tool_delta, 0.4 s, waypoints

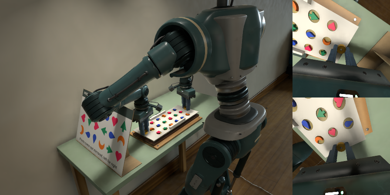R 175 576 1141, 0 100 1, -47 -1 88, 25. L -62 571 917, 0 100 0, -56 0 -83, 25. Base. Camera 628, -4 40 92, 100 9 0

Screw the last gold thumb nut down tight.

R501499501500499567488 L500501500500500548488
